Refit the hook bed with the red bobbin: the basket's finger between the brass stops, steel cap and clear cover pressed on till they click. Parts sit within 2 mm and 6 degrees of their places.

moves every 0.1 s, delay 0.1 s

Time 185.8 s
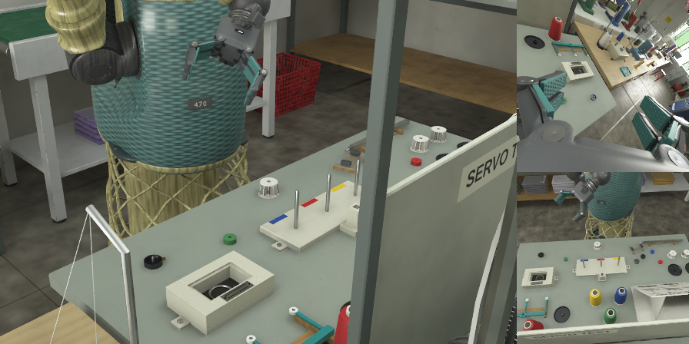C527 R482599532477548415407462503112e400501553

hold
R497501496502500500500
R492504490505499500487
R486511481509499499500
R481520474514499498483
R477528469518498498500
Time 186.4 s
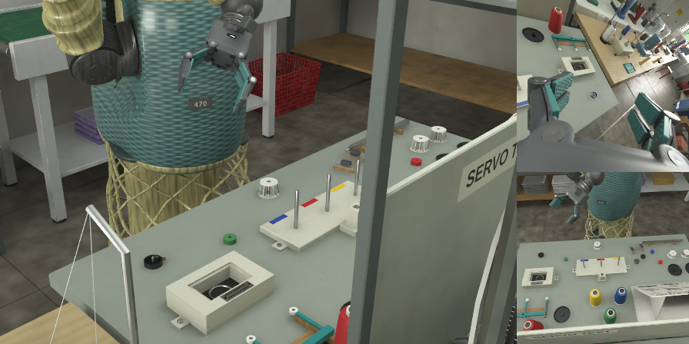C527 R476604524479559422407463497089e388507545

R475533467521497497483
R474536467523496497500
R475537468524496496484e438553470
R476538469525495496500
R477539470525495496485
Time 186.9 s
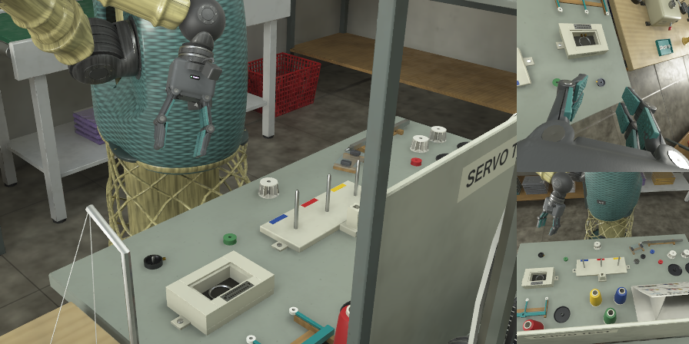C527 R463623507488588454406474476059e356532528

R478540472523495495500
R479542473522496495500
R482542477520496495500
R486539482517496496500e481539489
R491531489512497497500
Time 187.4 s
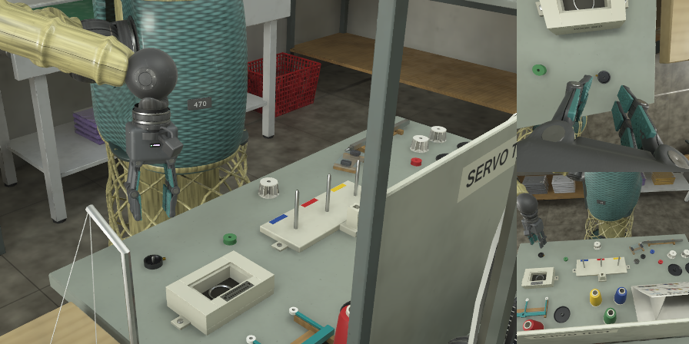C527 R453646493498600492407495463046e339557521

R496523494508498498500
R499513498504499499500
R500505500
hold
R500499501500500500500
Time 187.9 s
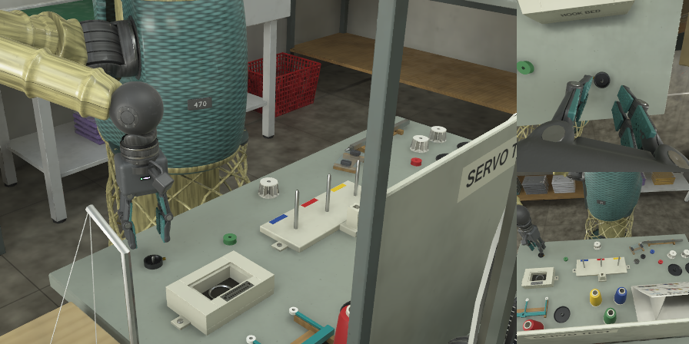C527 R451652492500600500408500461046e338562519

hold
R501500500500500500489
R502504501500501500500
R504510501500503500479
R504516501500504500500
R502519501500504500490
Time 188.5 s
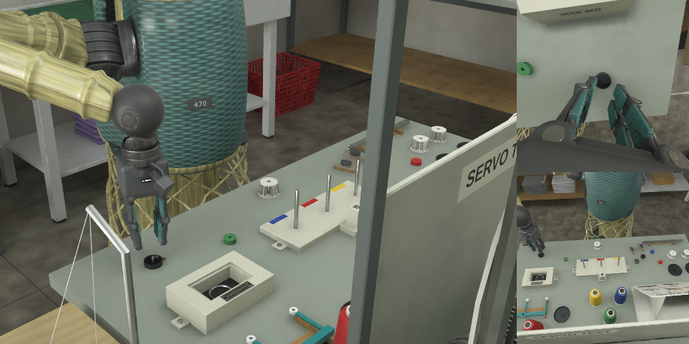C527 R452655492500600500407500463024e340563518

R501517501500503500500
R501512501
R500507501
R500503500
hold
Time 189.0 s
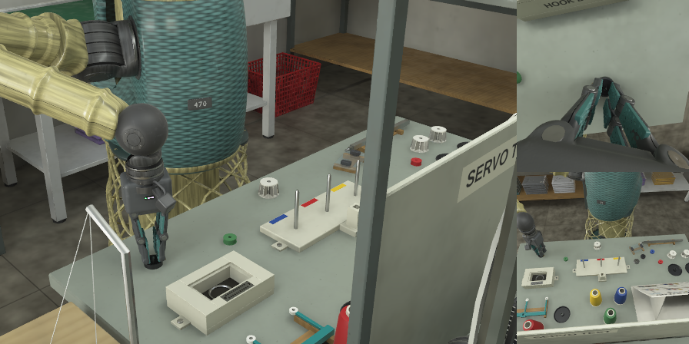C527 R453662492500600500406500467014e341565516

R500500500500500500486
hold
hold
hold
hold
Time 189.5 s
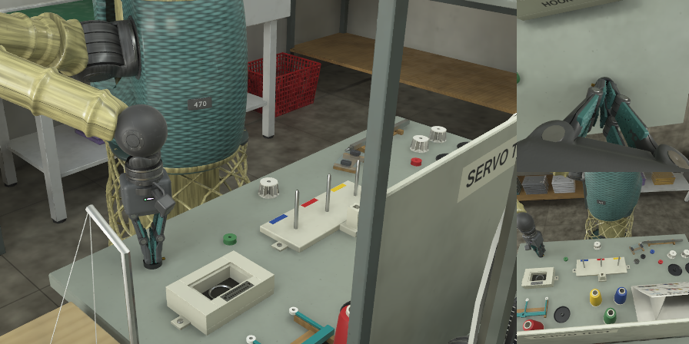C527 R453662492500600500406500467004e341565516

hold
R501490500500501500500
R503481499500504500500
R509473494500512500500
R517471488500521500500e515485499
R526474482500526500500e525485494
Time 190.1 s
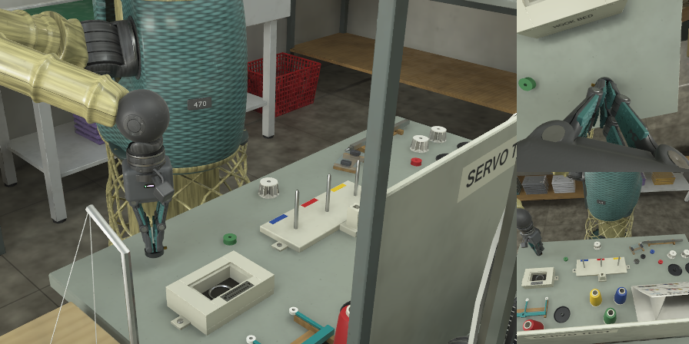C527 R456652489500600500401500484004e344560517

R531480478500529500500
R533486475500530500500
R533490475500530500500
R533494475499530499500
R534497475499529499500
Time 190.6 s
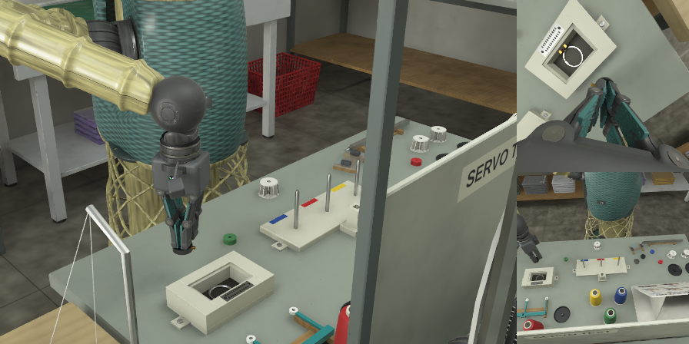C527 R474645476500600501408500539004e364552512

R532500476499526500500
R529504478500523500500
R521507484499517499500
R513508491499511499500
R505505496
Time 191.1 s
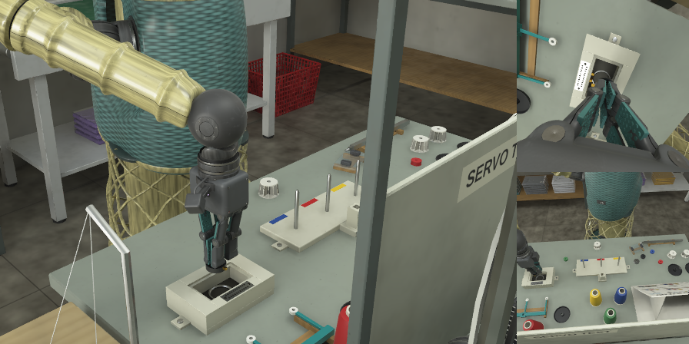C527 R487648467500600500428500570004e380551509

R501502499500501500500
R500500500
hold
hold
hold
R501507502500499500500
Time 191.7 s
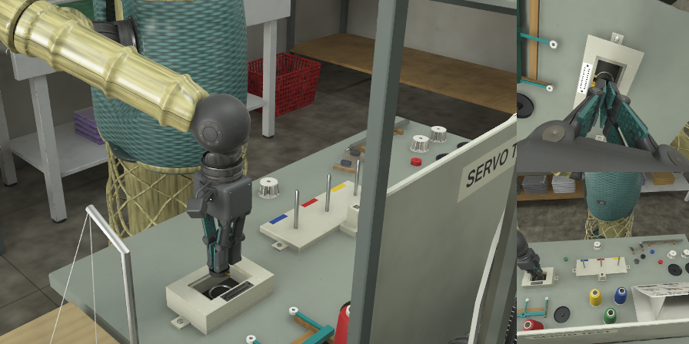C527 R488648466500600500429500570004e381551508

R501514503500498500500
R501518503
R501518502
R501516501
R501512500
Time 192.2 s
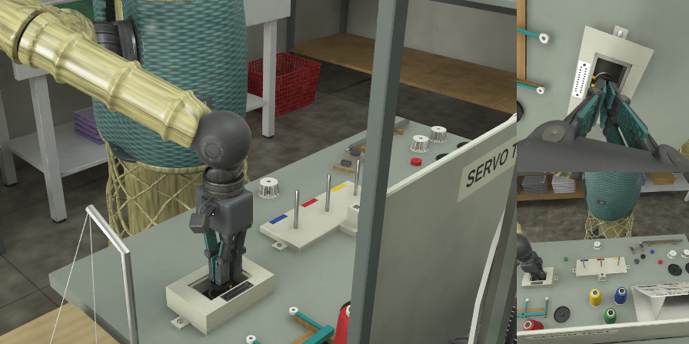C527 R488657467500600501428500569004e382555507

R500509500
R500507500
hold
R501501500
hold
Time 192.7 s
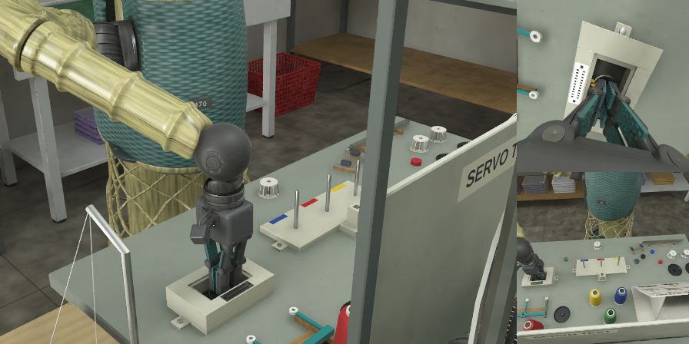C527 R488660467500600500428500569004e383556506

hold
R500500500501499500510
R500500500501499500509
R500500500500500500500
hold
hold
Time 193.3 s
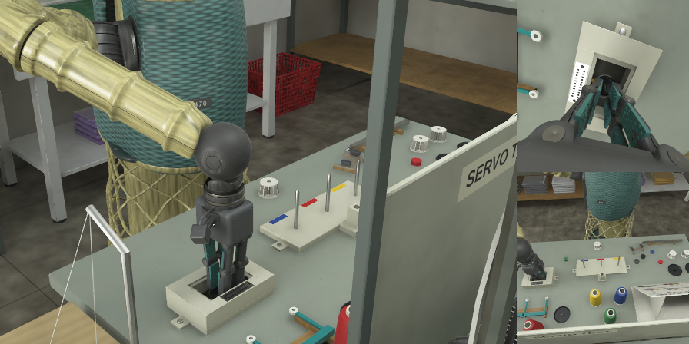C527 R488659467500600501428500569016e383556506

hold
hold
hold
hold
hold
R500491500
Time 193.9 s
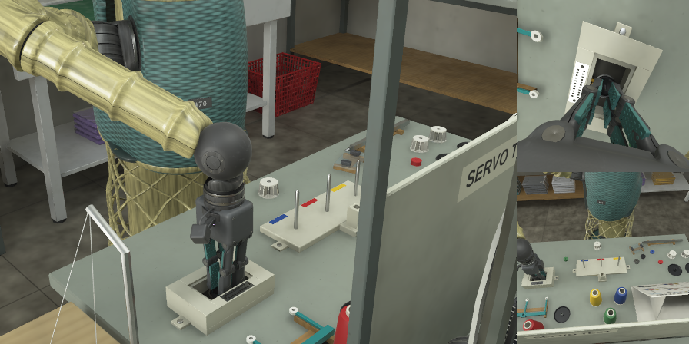C527 R488659467500600501428500569015e383556506

R501479502e494495503
R504467509499496498500e490489507
R507461518498491497507e489485510
R513463533498487496500
R518471545498485496508
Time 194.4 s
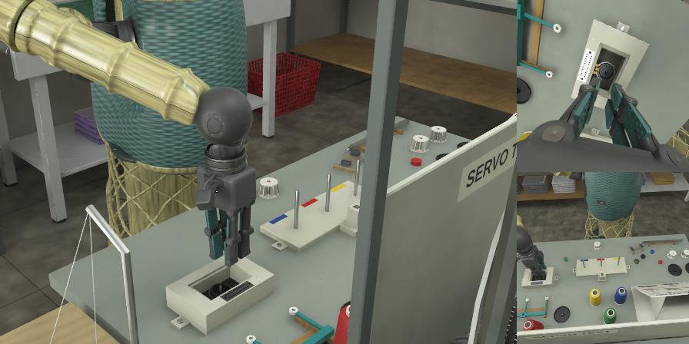C527 R491643475504600499420504560022e378550510

R521479552497483496500
R522484554496483495507
R523488555496482495500
R525491555495482495506
R527494554495482495500
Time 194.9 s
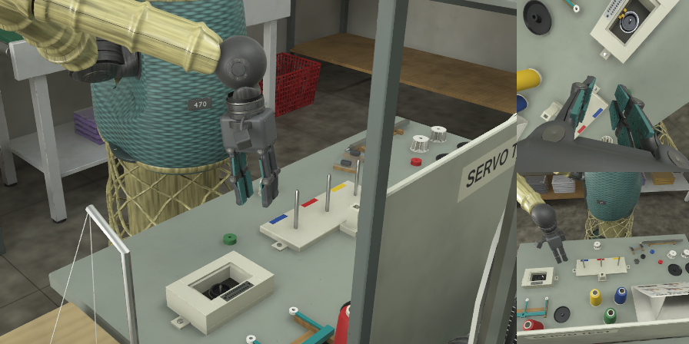C527 R503635504514599493406516531043e379541515

R529495554495481495507
R531497553494480496500e523492501
R532499552493481496500
R535500551493481496500
R537500549492480496500
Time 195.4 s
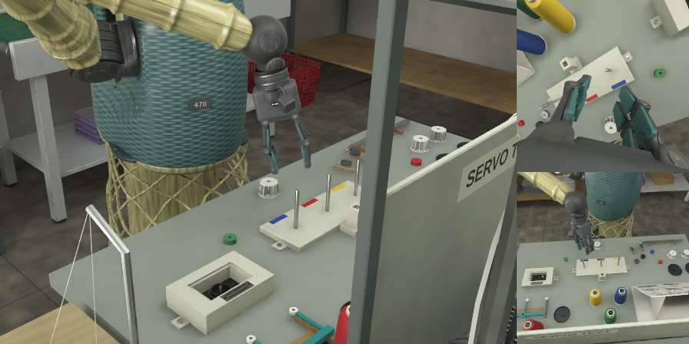C527 R519633532525596488403524493050e394535517

R539501547492480496500
R541503545492481496500
R543504543491482496500e550493509
R545504542490482496500
R546505539490482497500
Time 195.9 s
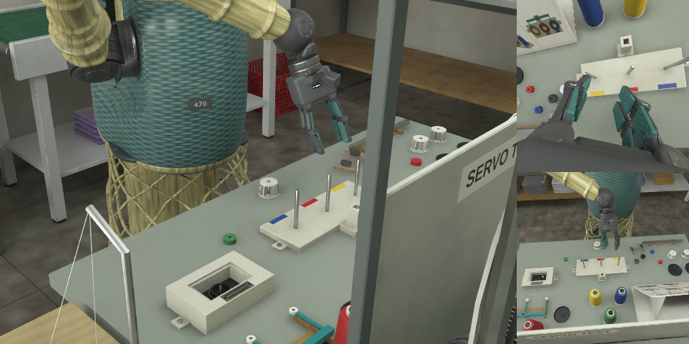C527 R541635557536592483414526456050e420530523

R548506537489482497500
R550507535489482497500
R551508534489483497500
R551510532489484497500
R552511531489485498500
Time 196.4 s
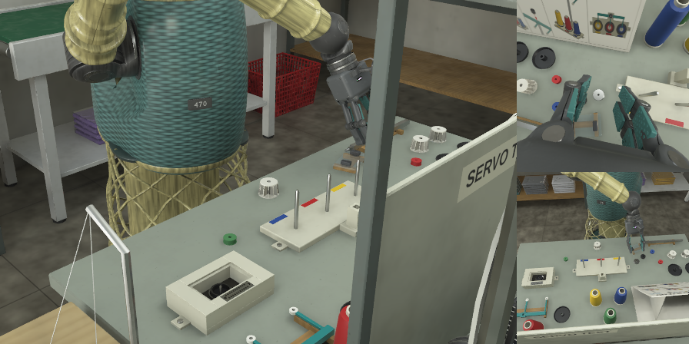C527 R567639576547586478434517427050e450529535

R552512529489486498500
R551514528489486498500
R547517525490488498500
R541519520491490498500
R528519513494493498500
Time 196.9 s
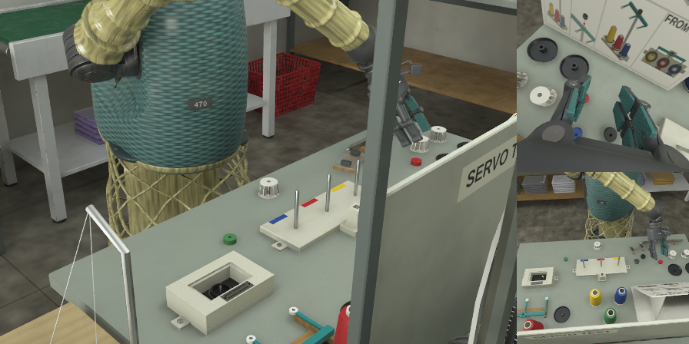C527 R593648591554580475454503411050e477535549

R516516506496495499500e518517502
R506509501e508513495
Re502506496
hold
hold
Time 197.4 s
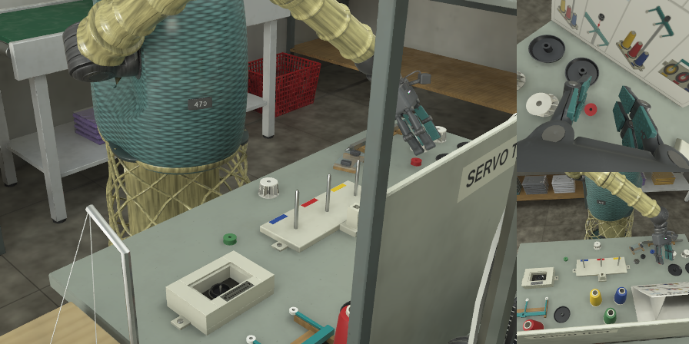C527 R597652593556579474458500409050e482540549

R500505504500500500496
R500511509500500500493e507514496
R500516509e509519494
R500518505500500499496e509516496
R499515502e507514495
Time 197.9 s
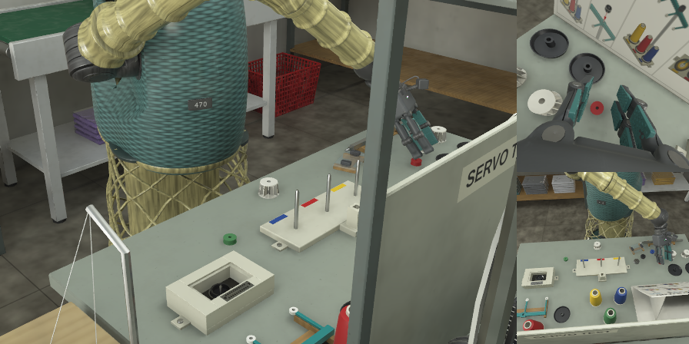C527 R597658596556579474458500409039e485546548

R499512501e504515491
Re502511494
R500502499
hold
hold
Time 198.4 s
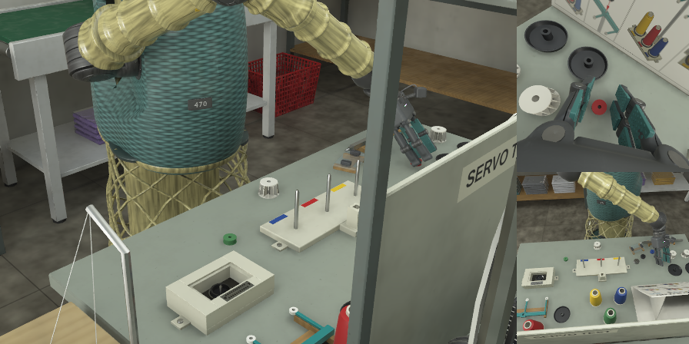C527 R596661596556578474458500409039e486550545

R500500500500500500461
hold
hold
hold
hold
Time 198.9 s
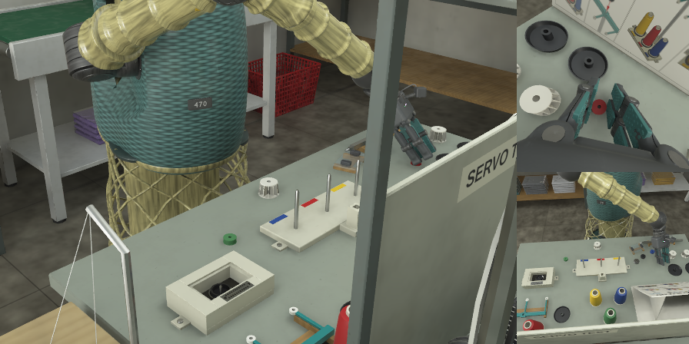C527 R596661596556578474458500409024e486550545

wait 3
R498490500
R495480498
R486477495500501501500
R476480491500502501500
R463482485500502500500
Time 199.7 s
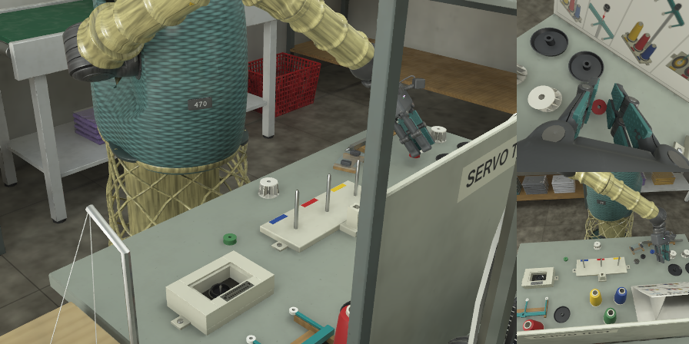C527 R592654594556579474457500410024e479544543

R452482481500502500500
R447485478500503501500
R446488477500503501500
R447490476501503501500
R447491474501504501500e449485483
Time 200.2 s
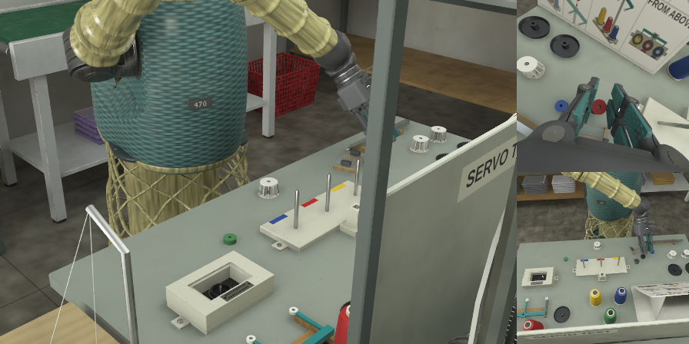C527 R566646583555579471454500411024e454534532

R449493473500504501500
R453494474500503501500
R463496478500503501500
R474497483
R487499491
